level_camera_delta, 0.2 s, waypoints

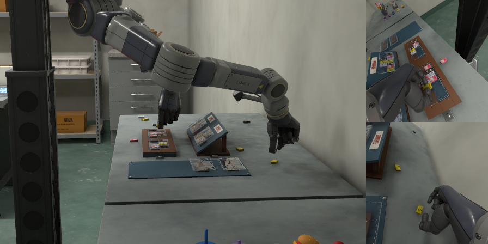R 265 375 1471, 0 100 0, 49 0 87, 17, tips 17 24 107, 18 69 108, 7 43 74, -10 40 66, -21 39 59. L -80 371 1814, -21 96 19, -5 -20 98, 4, tips 17 -33 106, 18 -60 108, 6 -44 65, -10 -42 57, -22 -41 52. Base. Camera 407, 0 19 98, 100 0 0

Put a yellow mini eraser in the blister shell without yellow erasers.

R497506501500497500501i500499500m500500499l500500499 L500509500500500500496t500498498i501504497m500500500r500500500l500500500
